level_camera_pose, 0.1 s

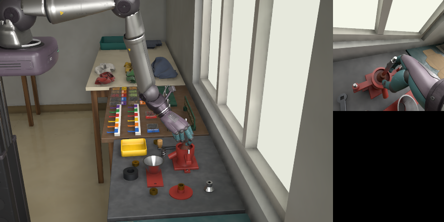R 68 637 1242, 18 96 22, 77 0 -63, 31, tips 15 24 124, 24 70 125, 7 70 125, -10 40 66, -22 39 59. Base. Camera 751, 0 38 92, 100 0 0
R517659561518596522577500437031t500500500i500500500m500500500r500500500l500500500 B500500500

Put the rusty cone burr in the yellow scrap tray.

R519662562518596522577500437023t500503500i500496500m500496500
